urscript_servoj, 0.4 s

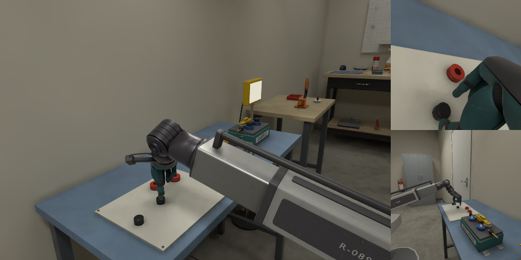R joints -26 105 138 -26 -79 44, 695 241 851, 0 0 -100, 94 -33 0, 19, tips 15 21 122, 15 74 123, 6 36 87, -9 31 78, -18 32 70. Torso joints 390. Base. Camera 53 509 1255, 81 -50 -31, -53 -85 -2
servoj([-0.4555, 1.8358, 0.138, -0.4525, -1.3714, 0.7753])
rq_move(203)
set_thumb([0.015, 0.021, 0.122])
set_index([0.015, 0.074, 0.123])
set_middle([0.006, 0.036, 0.087])
set_ring([-0.009, 0.031, 0.078])
set_little([-0.018, 0.032, 0.070])
set_torso([0.390])
set_base([0.000, 0.000, 0.0000])

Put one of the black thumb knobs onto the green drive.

servoj([-0.4548, 1.8024, 0.133, -0.4556, -1.3415, 0.7911])
rq_move(204)
set_middle([0.006, 0.036, 0.086])
set_little([-0.018, 0.033, 0.071])
set_base([0.000, 0.000, -0.0001])
